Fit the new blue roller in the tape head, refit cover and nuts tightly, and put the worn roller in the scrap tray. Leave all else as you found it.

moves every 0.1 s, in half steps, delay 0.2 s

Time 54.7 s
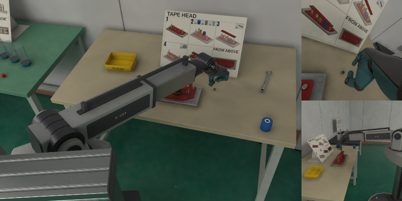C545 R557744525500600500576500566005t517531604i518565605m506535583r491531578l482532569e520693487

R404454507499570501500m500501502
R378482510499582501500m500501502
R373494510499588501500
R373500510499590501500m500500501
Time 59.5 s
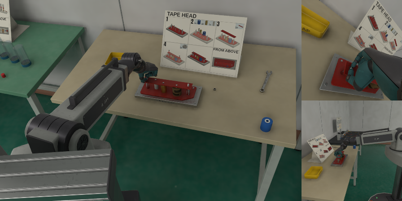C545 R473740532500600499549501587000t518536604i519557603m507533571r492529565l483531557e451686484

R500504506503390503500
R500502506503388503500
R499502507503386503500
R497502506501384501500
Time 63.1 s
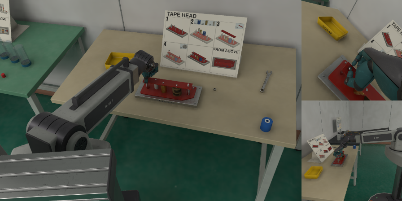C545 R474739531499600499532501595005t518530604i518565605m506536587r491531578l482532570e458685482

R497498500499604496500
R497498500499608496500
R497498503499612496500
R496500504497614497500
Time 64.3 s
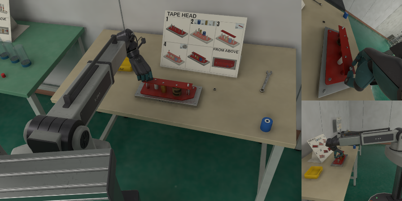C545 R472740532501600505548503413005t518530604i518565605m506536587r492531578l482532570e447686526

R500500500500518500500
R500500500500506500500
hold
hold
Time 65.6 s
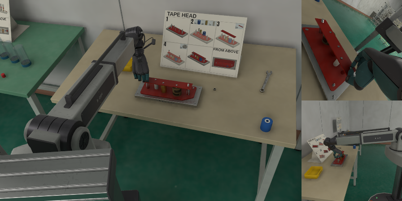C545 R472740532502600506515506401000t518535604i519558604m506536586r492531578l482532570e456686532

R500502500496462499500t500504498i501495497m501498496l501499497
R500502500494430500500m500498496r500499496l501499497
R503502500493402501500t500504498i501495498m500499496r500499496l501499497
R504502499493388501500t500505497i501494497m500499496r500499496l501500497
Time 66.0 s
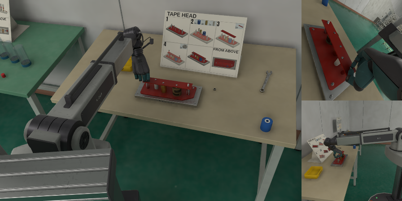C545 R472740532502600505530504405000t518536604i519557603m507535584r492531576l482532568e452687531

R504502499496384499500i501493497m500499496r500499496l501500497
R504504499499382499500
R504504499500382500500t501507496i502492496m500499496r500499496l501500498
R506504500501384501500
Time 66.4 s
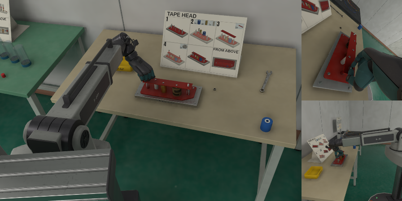C545 R472740531499600500588501452000t518536604i519557603m507534579r492530572l483531564e441687517

R504504501501384501500t501508495i502491495m500499496r500500496l501500497
R503504503503388500500
R503504503503392500500t500509494i500490494m500500497r500500496l501500498
R501504504503398500500
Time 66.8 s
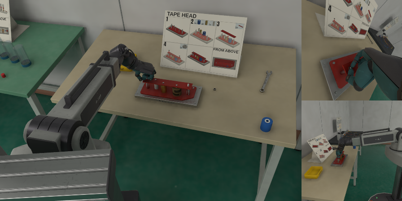C545 R473740531499600499594501535000t518536604i521557603m507533575r492529569l483531561e442686495

R501504504501400501500t501509494m500500497r500500496l500500498
R501504507501400501500
R501504507503398503500
R499504507503396503500
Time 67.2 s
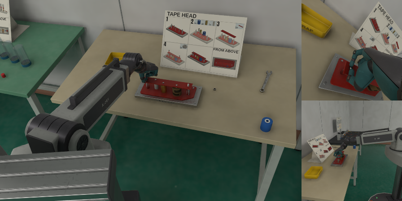C545 R474740531500600499544501590000t516537604i526556603m507533572r492529566l483531558e455686483

R499504507503390503500t504509494m500500499l501500500
R499502507503384503500
R497502506503382503500t504509494i496490493
R497502506501384501500
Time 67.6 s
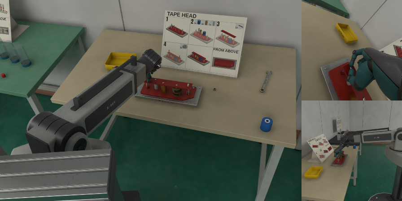C545 R474740532500600499469501595000t517537604i526556603m507532571r492529564l483531557e472686487

R497502506501384501500
R497504506500384503500i502490494
R496504504503384500500
R496504501506384494500
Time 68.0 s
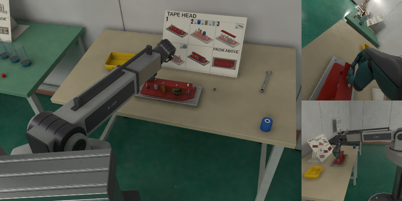C545 R473740533501600501408501539000t518537605i519558604m507532570r492529564l483531557e486687504

R496504501507384493500
R496502501504398493500
R499502501501440496500
hold
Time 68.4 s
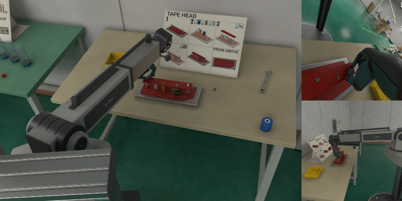C545 R473740533502600506410505456000t519536605i519557603m507532570r492529564l483531557e483686524

hold
Rt501509494i501492496
R501502501500502500500t501504497i501496498
R501502501500506500500t500499500i500501500r500500501
R501500501500510500500r500500501
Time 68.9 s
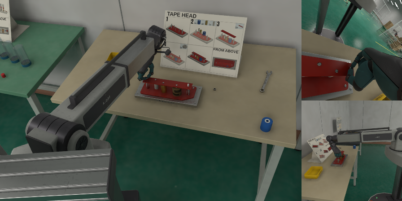C545 R472740533503600507425507434000t519536605i519557603m507532570r492529564l483531557e479686528

R501498501499522501500r500500499
R501494501496538504500t500498500i499502500r500500499
R503492503494568506500t499497500i499504501m500500504r500500503l500500502
R503494503493596507500t499494501i499506502m500501507r499501507l500500505
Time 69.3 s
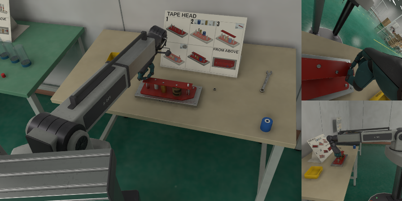C545 R472740533503600507419506441000t519535605i519558603m507532570r493529565l483531557e480686527

R504496501494610506500t499496500m500502512r499501505l499501510
R503498500496612504500t499498499r499502509l500501506
R501500499499614501500m500502506
R501500499500614500500i500501500m499502504r499501506l500501502
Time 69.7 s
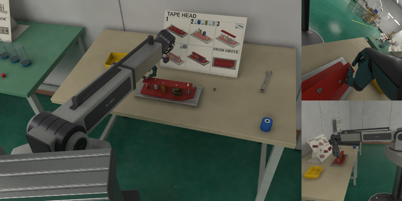C545 R473738533501600500400501500003t518530605i518563605m507533577r492529570l483531562e487685515

R501500499500612500500l500501506
R501500499501612499500m500501503
R500500497501612499500m500501503
R501500496500612497500
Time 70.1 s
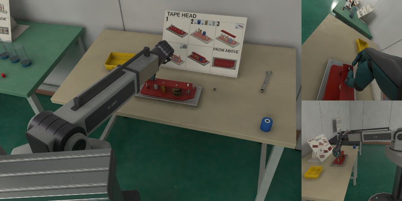C545 R473738533499600498432501574005t518530604i518565605m506535584r491531577l482532567e482685495

R501500496501608496500r500500499
R499500499501606496500
R496500499499602496500
R497500500499598496500
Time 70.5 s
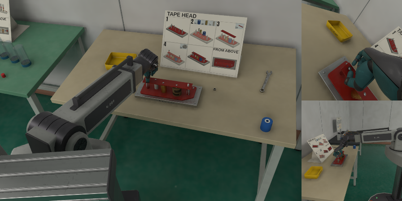C545 R474738532498600499508501600006t517530604i518565605m506536586r491531579l482532570e464684483

R497500500500600494500
R497500500499608496500
R497500500499612496500
R497500503496612496500
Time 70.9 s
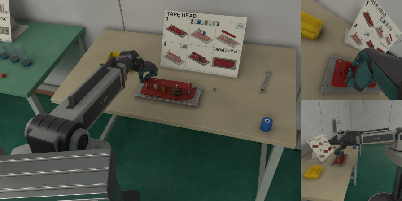C545 R473738531498600500573502568006t517530604i518565605m506536587r491531579l482532570e448684486

R497500503496612496500
R496498504497612497500
R496500504497614497500
R497504506497612500500
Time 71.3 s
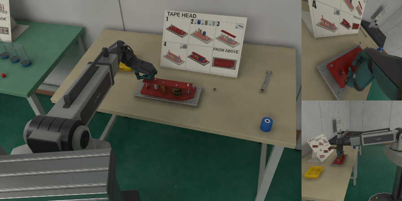C545 R473738531499600501600501493006t517530604i518565605m506536587r491531579l482532570e440685505

R499506504500612500500
R499508504506614500500
R499506504506592500500
R500502503501554501500
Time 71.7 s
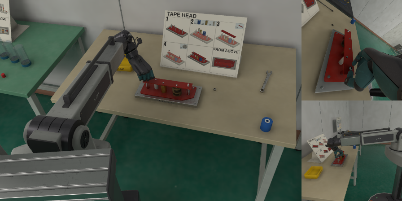C545 R472739532500600503562502422006t517530604i518565605m506536587r491531579l482532570e446686525

R500500500500524503500
R500502500499510501500
hold
R501500501500500500500
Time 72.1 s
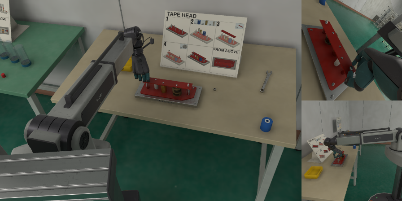C545 R472740532502600506521505402006t517530604i518565605m506536587r491531579l482532570e454686532

hold
hold
hold
R499500501501512501500t500503500i500496499
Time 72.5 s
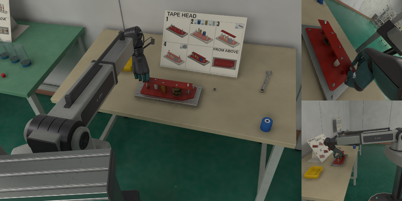C545 R472740532503600506520505402006t517530604i518565605m506536587r491531579l482532570e455686532

R499500501501522501500t500505500i500495499
R501500501501518501500i501495499
Ri501495499
Rt500502500i501495499
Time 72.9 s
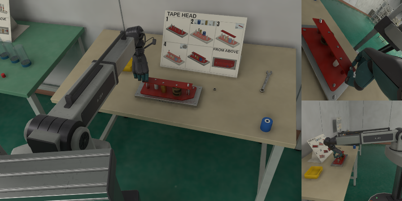C545 R472740532503600506509506401000t518534604i518561604m506536587r491531579l482532570e457686532

Ri500495499
R500502500500498500500t500499499i500499499
R500502500499494499500t500502498i500497498m500499498r500500497l500500499
R500502503499480499500m500499496r501499496l501499497
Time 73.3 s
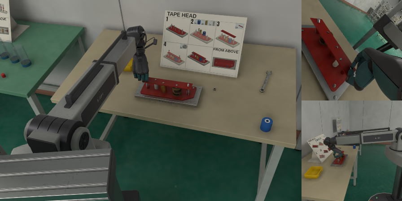C545 R472740532502600507508506401000t518535604i519557604m506536587r491531579l482532570e457686532

R501500501497462500500t500505498i500497499m500498496r501499496
R501502499493430501500i501495498m500498496r500499496l501499497
R501502499492400500500t500505497m500499496r500499496l501500497
R501504499492386500500i501494497m500499496r500499496
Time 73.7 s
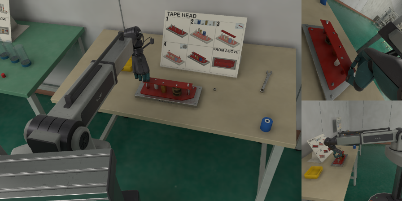C545 R472740532501600504538504407000t518536604i519557603m506534583r492530575l483531566e451686530

R504504499494382500500t500505496i501493496m500499496r500499496l501500497
R504504499497382500500t500506496i501492496m500499496r500499496
R504504499501382499500
R506504500503382500500t501507495i502491495m500500496r500500496l500500498
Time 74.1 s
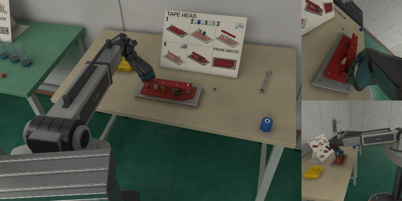C545 R472740531499600500590501457000t518536604i519557603m506533578r492529572l483531563e442686519

R506504500501382501500
R504504501501386501500t500509494i502490494m500499496r500500496l501500497
R504504501503388500500
R503504503503394500500t500510494m500499497r500500496l501500498
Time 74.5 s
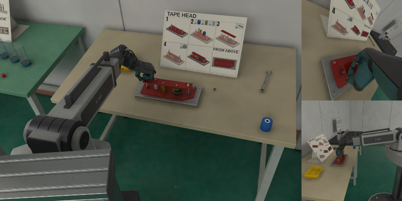C545 R473740531499600499591501541000t518536604i520557603m506533574r492529568l483531560e442686496

R504504504503398500500
R503504506503400503500
R501504504503400503500
R500504506503396503500t501509494m500500499r500500497
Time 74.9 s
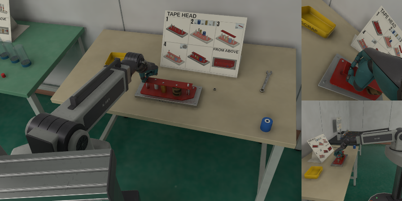C545 R474740532500600499528501596000t518536604i519558603m507532571r492529565l483531558e458685483

R500504506501390501500
R499502507501384501500
R497502506503382503500
R497502506501382504500
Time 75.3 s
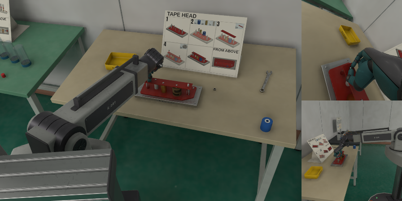C545 R474740532501600499461501592000t518536604i519557603m507532570r493529564l483531557e472686486

R496502504500382503500
R497502503500382500500
R496502501503382497500
R496502501506384497500
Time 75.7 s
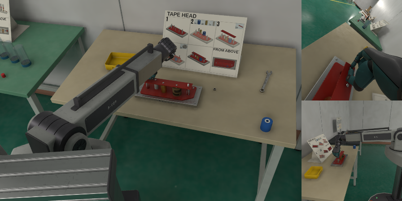C545 R473740533501600500404500530000t518536604i519557603m507532570r493529564l483531557e486687504

R497502500506384494500
R497502500506396492500
R497502500503440494500
hold
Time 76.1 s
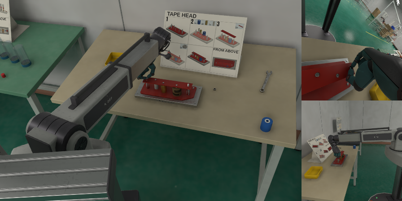C545 R472740533503600506415506448000t518536605i519557603m507532570r493529564l483531557e483686524

R501502501499498501500
hold
Rt500507496i501493496r500500499l501500500
Rt500502499i500498499l501500500
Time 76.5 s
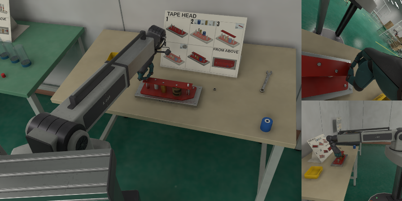C545 R472740533503600507425507434000t518536605i519557603m507532570r493529564l483531557e478685528

R501502501500504500500t500499500i500501500r499500500l500500501
R501502501500506500500r499500500l500500501
R501500501499512501500t500498500i500501500r499500500
R501496501497524503500t500498500i500502501r500500499
R503494503496544504500t500496501i499505501
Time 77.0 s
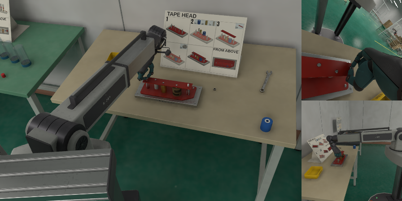C545 R472740533503600507422506438000t518535605i519558603m507532570r492528565l483531557e480685527

R503492503494574506500t500495500i499506502m500501507r500501505l500499504
R504494501493600507500t500497499i499505501m500502509r500501506l500501509
R503496500494612506500m500501506l500500506
R503498500496614504500m500503509r499500503l500501504
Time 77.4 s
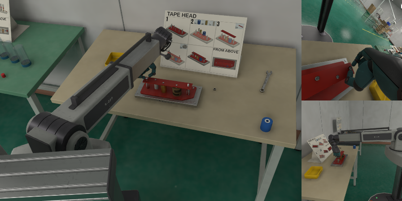C545 R473738533502600503404502473002t518531605i518563604m507532573r492529567l483530559e484685523

R501500499499612501500r499501503l500500505
R501500499500612500500m500502507r499501503
R501500499501614499500r500501503
R501500499501612499500m500501502r500501503l500501502
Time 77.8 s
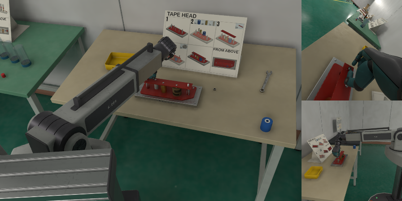C545 R473738533500600499415500553005t518530604i518565605m507535583r492530573l482531566e486685504

R501500496500612497500m500501502r500501503l500501502
R501500496500612497500
R500500497500608497500l500501502
R497500497500604497500
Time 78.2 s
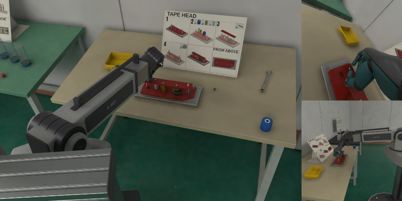C545 R474738532499600498482501598005t518530604i518565605m507536586r492531577l482531569e473685487

R497500497501602496500
R497500500500600494500
R497500500499602496500
R497500500499608496500
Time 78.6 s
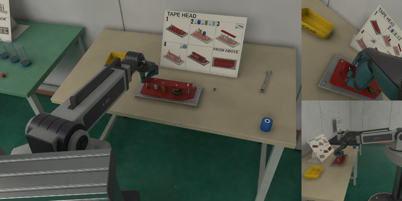C545 R474738531498600500555501584005t518530604i518565605m507536587r491531578l482532570e455684483

R499500501499612496500
R497498503496612496500
R496498504494612497500
R496500504496614499500
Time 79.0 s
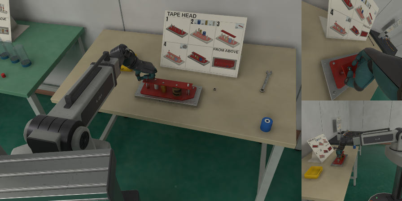C545 R473738531498600501598501520005t518530604i518565605m507536587r491531578l482532570e442684495

R496502504497614497500
R497504506499612499500
R497506506503612500500
R499508504506612500500
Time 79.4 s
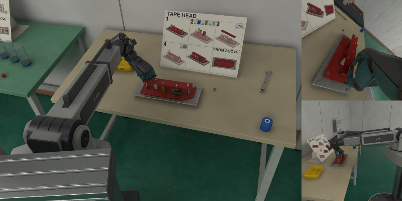C545 R472738531500600502581501441005t518530604i518565605m507536587r491531578l482532570e441685517

R500506503504586501500
R501502501501548501500
R500500500500520500500
hold
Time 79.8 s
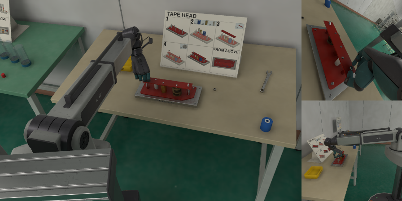C545 R472740532502600506525505403005t518530604i518565605m507536587r491531578l482532570e452686531

hold
R501502501499500501500
hold
R499500501501504501500t500502500i500498500
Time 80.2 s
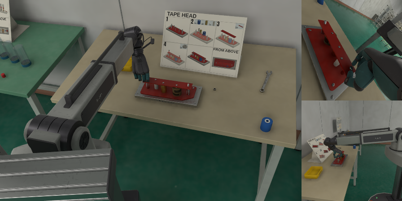C545 R472740532503600506520505402005t518530604i518565605m507536587r491531578l482532570e454686532

R499500501501512501500t499505500i500496500
R501500501501516501500i500496500
R501500501500510500500t500504500i501495499
R501500501500504500500i501495499
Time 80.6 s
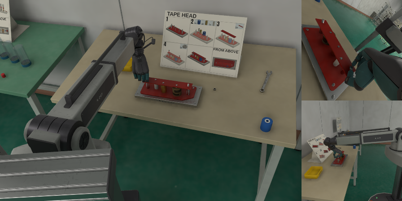C545 R472740532502600506514506401001t517533604i518562605m507536587r491531578l482532570e455686532

Ri501495499
Rt500499499i500498499m500500499r500500499
R499500501500498500500t500501498i500497498m500499497r500499497l501500498
R500502503500490500500t501503498i501495497m500498496r500499496l501500497
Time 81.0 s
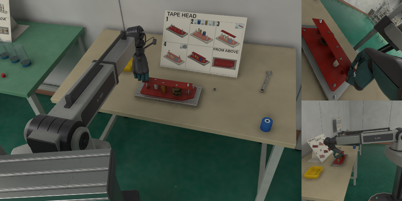C545 R472740532502600506511506401000t517535604i519558604m507536587r491531578l482532570e457686532

R501502501497476500500t501504499m500498496r500499496l501499497
R500502500494456500500m500499496r500499496l501499497
R503502500492424500500t500504498m500499496r500499496
R503502500492398500500t500505497i501495498m500499496r500499496l501500497
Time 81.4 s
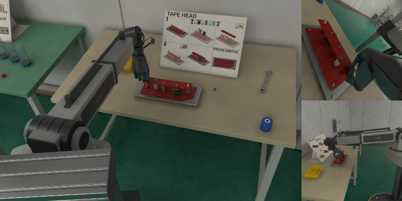C545 R472740532502600505523505403000t518536604i519557603m507535583r492531575l482531567e455686532

R504504499494386500500i501494497m500499497r500499496
R504504499497382500500t501506496m500499497l501500498
R504504499499382501500i501493496m500499497r500500496l501500498
R506504500500382500500
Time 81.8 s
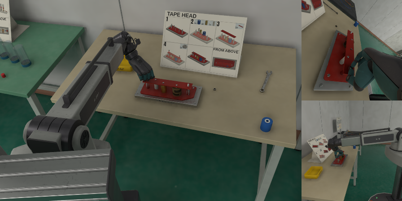C545 R472740532499600501583501444000t518536604i519558603m507534578r492529571l483531563e443686522

R506504500503382500500t501508495i502492496m500500497r500500496l501500498
R506504500503382500500
R506506503501386501500t501509494i501491495m500500497r500500496l501500498
R504506504501388501500t501510494m500499497l501500498
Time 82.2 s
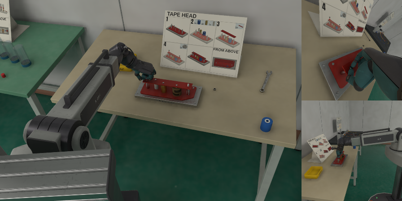C545 R473739531499600500593501536000t518536604i521557603m507533575r492529568l483531560e442685494

R504504504503394500500
R504504504503400500500t501510493m500500497r499500497l501500498
R503504506503400500500
R501504507504396501500
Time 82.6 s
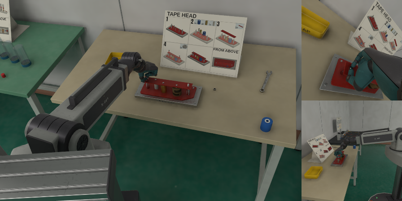C545 R473739532499600499541501591000t518536604i519558603m507532572r492529565l483531558e455685483

R501504507503392503500
R499504507501386501500
R499504507501384501500
R497504506503382503500
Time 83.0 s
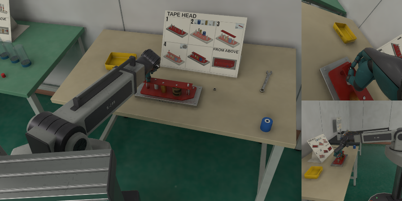C545 R474739532500600499474501597000t518536604i519558603m507533570r492529564l483531557e469686485

R497504506503382503500
R497502506500382503500
R496502504500382500500
R496502501504382496500
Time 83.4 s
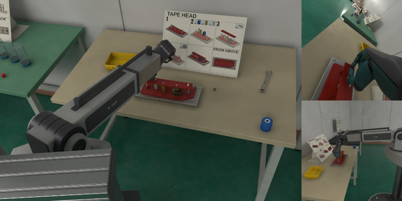C545 R473739533500600501410500544000t518537604i519558603m507533570r492529564l483531557e485686500

R496502501507384496500
R496504501507384493500
R496502501504408493500
R499502501501454496500
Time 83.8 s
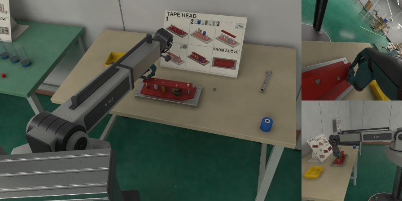C545 R473739533502600505408504461000t518537604i519558603m507533570r492529564l483531557e485686521

hold
hold
Rt500508494i501494498r500500499l501500500
R500502503500502500500t500503498i500498499l501500500
R500502503500504500500t500499500i500501500r499500500l500500501
